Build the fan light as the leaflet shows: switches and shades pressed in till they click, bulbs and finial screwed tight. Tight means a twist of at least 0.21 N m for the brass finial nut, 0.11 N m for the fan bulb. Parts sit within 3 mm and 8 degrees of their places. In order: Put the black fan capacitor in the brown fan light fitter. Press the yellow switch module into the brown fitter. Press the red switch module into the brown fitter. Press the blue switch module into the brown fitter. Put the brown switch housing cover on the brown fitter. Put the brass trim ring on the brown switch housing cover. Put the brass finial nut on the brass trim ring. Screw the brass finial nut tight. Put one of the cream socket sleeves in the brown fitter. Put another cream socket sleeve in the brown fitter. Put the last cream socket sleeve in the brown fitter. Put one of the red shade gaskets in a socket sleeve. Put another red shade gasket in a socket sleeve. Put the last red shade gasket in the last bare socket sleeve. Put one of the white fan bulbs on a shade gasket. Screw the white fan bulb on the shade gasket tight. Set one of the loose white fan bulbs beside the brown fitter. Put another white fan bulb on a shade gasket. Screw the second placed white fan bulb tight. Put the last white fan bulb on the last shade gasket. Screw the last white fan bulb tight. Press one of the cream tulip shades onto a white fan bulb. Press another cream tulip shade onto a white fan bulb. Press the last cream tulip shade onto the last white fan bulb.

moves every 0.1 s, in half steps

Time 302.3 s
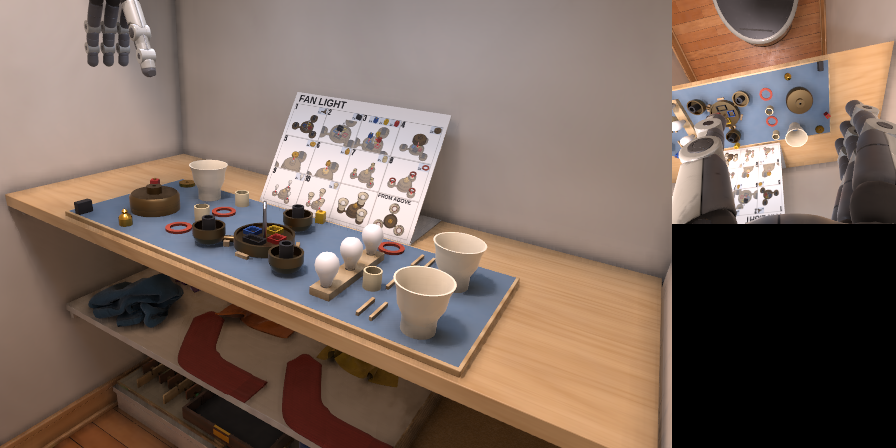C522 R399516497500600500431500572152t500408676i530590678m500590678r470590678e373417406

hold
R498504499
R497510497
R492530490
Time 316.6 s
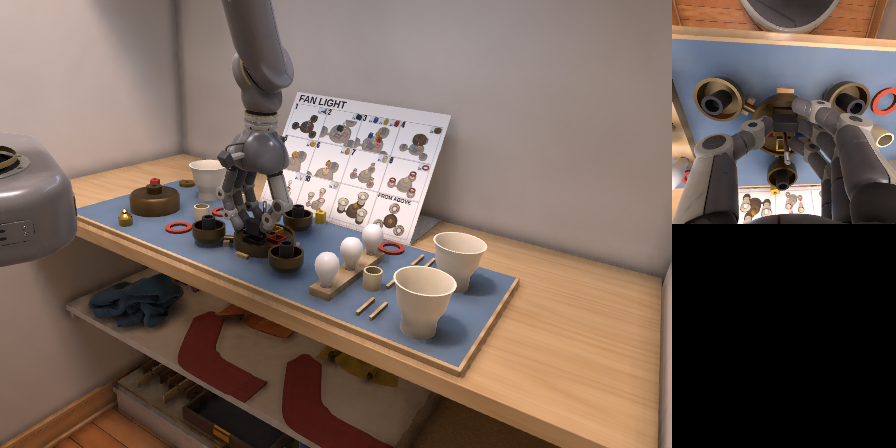C522 R464583469495600504416494554029t500475675i530518676m500527679r470518677e447434412

R500500500500498500500
R499504502503498499500
R499506502503498499500
R498508499
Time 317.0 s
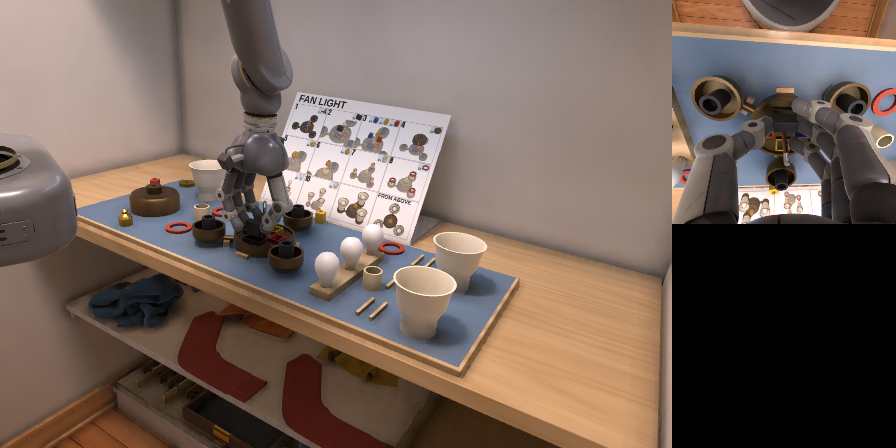C522 R464583470496600505415494553029t500475675i530518676m500527679r470518677e447434412

R500508500
R500508500
R500508500
R500510500
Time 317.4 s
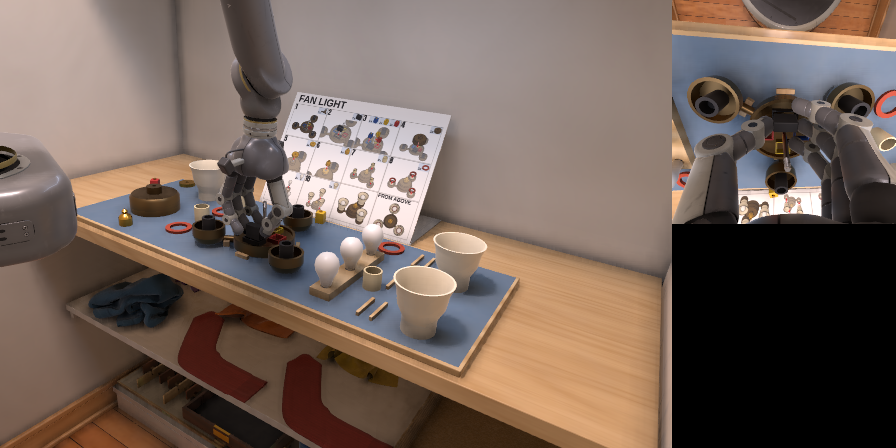C522 R464585470496600505415494553029t500475675i530518676m500527679r470518677e448435413

R499510502t500506499m500488497
R500510500
R500508500
hold
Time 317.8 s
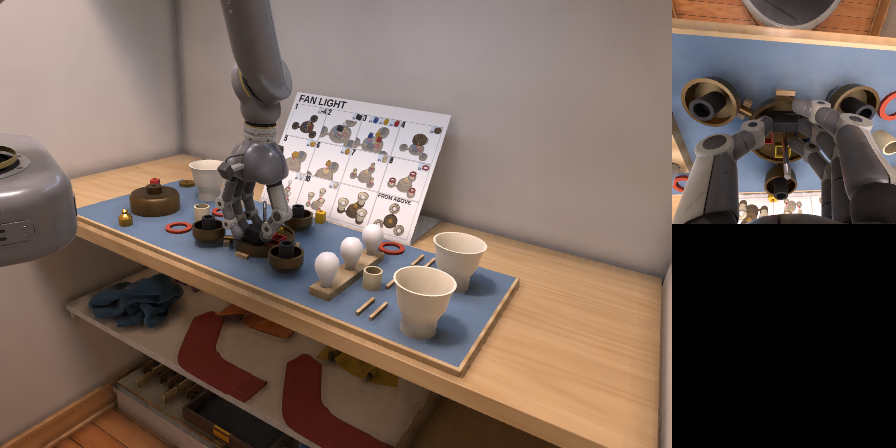C522 R464587470495600505415494553029t500475675i530518676m500527679r470518677e449437414

hold
Rt500505499m500491498
R500498500t500501500m500497500
R500490500t500499500i500501500m500501500r500501500
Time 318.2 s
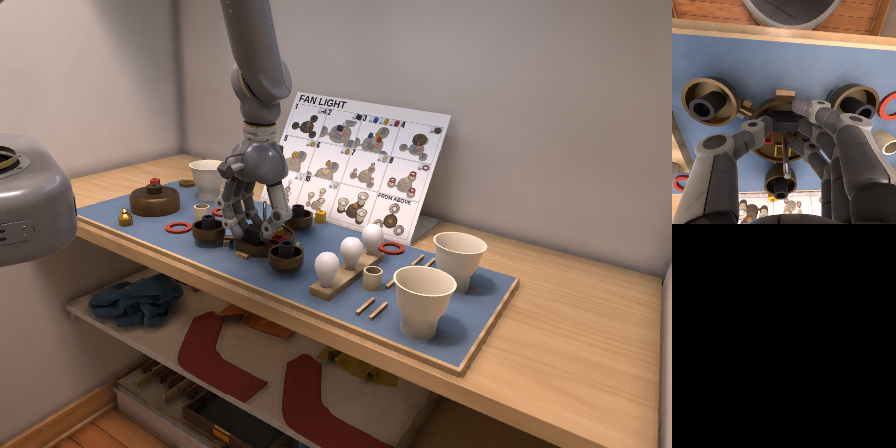C522 R464587470496600505415494553030t500474676i530518676m500528679r470518677e449436414

R500482500t500498500i500503500m500502500r500503500
R501470498t500496499i500504500m500503499r500504500
R501464498t500495499i500506500m500504499r500506500
R500470500t500494500i500509501m500504499r500509501
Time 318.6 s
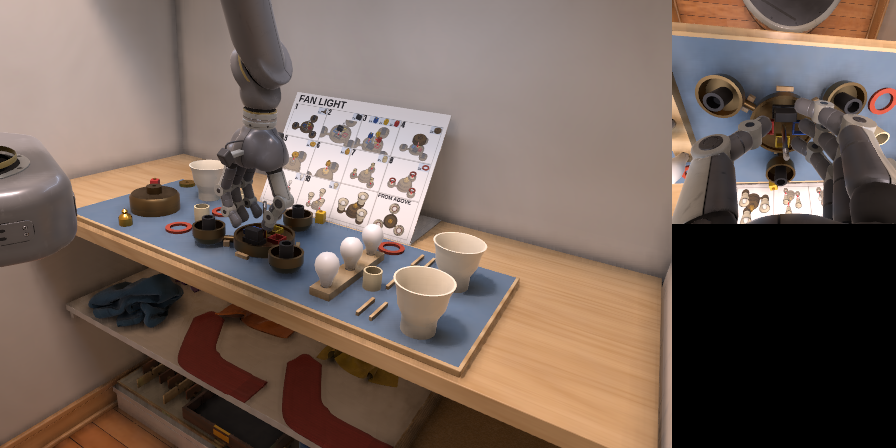C522 R464580470496600505415494553038t500470675i530523677m500531679r470523677e446433411

R500484500i500508501m500502499r500508501
Ri500506501m500500499r500506501
Rm500499500
Ri500502501
Rr500501500
Ri500502501r500502501
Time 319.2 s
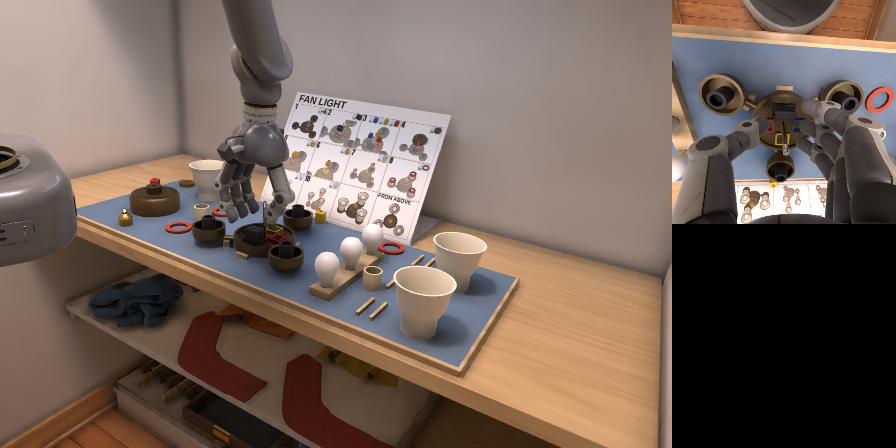C522 R464579470496600505415494553042t500467675i530531678m500532678r470531678e445432410

Rt500491504i500513503m500508503r500515504
Rt500472507i500536503m500527505r500543503
Rt500454503i500570492m500546502r500564494
Rt500451497i500575479m500548497r500568482
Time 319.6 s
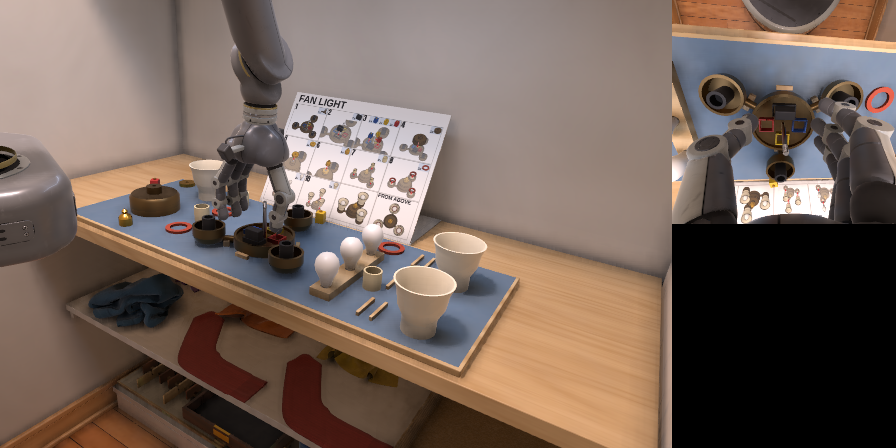C522 R464579470496600505415494553090t500444682i530568682m500557683r470570682e445432410

Rt500464495i500555476m500533495r500547481
Rt500481495
Rt500491497i500511491r500513491
Rt500496498r500510492
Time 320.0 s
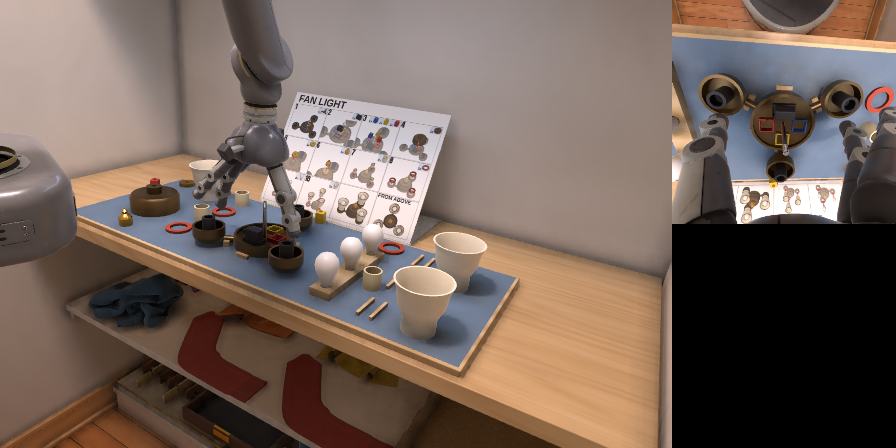C522 R464579470495600505415494553152t500410677i530623659m500590679r470618663e445432410

R500498500t500502499i500502498m500497500
R500494500t500511499m500489499
R502486501
R503472503t500510499m500490499e484488492
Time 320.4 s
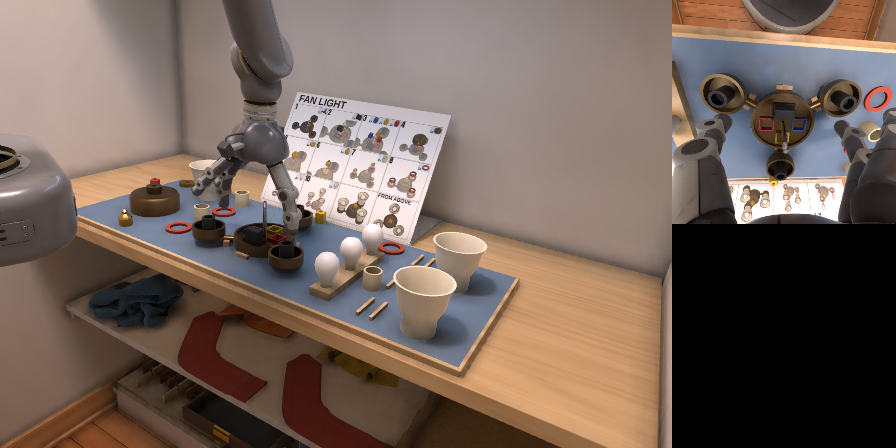C522 R464578470496600505415494553143t500416677i530624657m500582679r470625657e445431409

R505462509500498500500t500508500m500489500
R509466515497496501500t500507500m500488500
R515476520t500506500m500488500
R521490527497496501500t500506499m500488500
